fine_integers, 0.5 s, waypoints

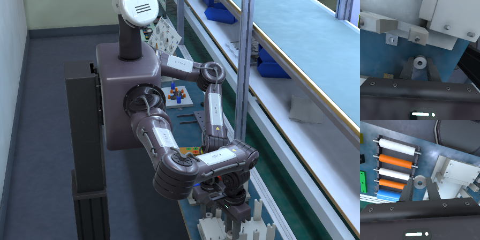R 301 -346 159, 0 0 -100, -34 94 0, 27. L 300 -71 13, 0 0 -100, -99 -17 0, 27. Base. Camera -104 -1561 1238, 17 86 -48, 98 -20 0
30059,-34558,15883,5364,-30953,8,2737,29967,-7062,1281,-23992,20260,76,2746,0,0,0

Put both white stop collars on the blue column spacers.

30063,-34572,15873,5363,-30956,5,0,30054,-6682,4398,-23994,20266,63,0,1,15,1
